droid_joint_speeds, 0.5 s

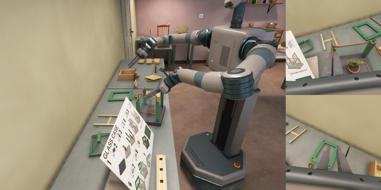R joints 46 75 -45 125 -135 62 52, 643 -436 256, 77 0 -64, 0 -100 0, 22. L joints 89 35 -105 121 -149 55 76, 659 24 198, 64 -41 -65, -54 -84 0, 2. Torso joints 747. Base. Camera 936 887 724, -25 -84 -49, -95 30 -4

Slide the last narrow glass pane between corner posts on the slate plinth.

[0.00, 0.00, 0.00, 0.00, 0.01, 0.00, 0.00, 0.83, -0.13, -0.02, -0.03, -0.06, -0.18, -0.02, 0.07, 1.00, -0.003, 0.000, 0.000, 0.000]
